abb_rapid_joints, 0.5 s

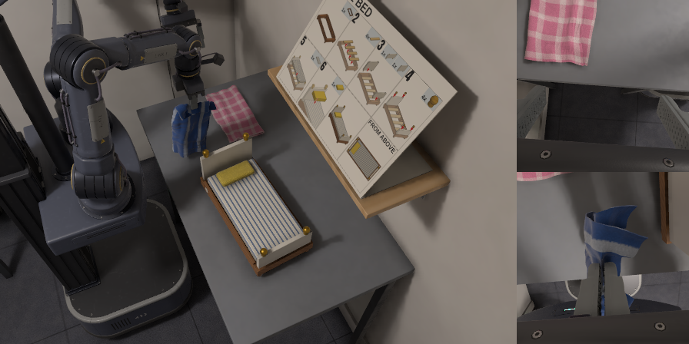R joints -70 28 -45 101 2 67 26, 375 -34 996, 0 0 -100, 1 -100 0, 3. L joints 67 48 80 93 -40 78 -72, 452 282 935, 0 -47 -88, -100 -1 0, 110. Torso joints 460. Base. Camera 138 -1022 2019, 25 54 -81, 91 -40 1
T_ROB_R: MoveAbsJ [-69.6,28.3,-44.5,101.5,1.8,67.1,25.9], vmax, fine, tool0;
T_ROB_R: g_MoveTo 3.2;
T_ROB_L: MoveAbsJ [66.9,47.5,80.2,93.1,-39.9,78.1,-72.4], vmax, fine, tool0;
T_ROB_L: g_MoveTo 109.9;
Set_torso [460.2];
Set_base [0.0,0.0,0.0];

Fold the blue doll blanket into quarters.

T_ROB_R: MoveAbsJ [-67.4,32.3,-41.8,102.1,5.3,62.2,25.5], vmax, fine, tool0;
T_ROB_R: g_MoveTo 0.0;
Set_base [0.0,-0.1,0.0];
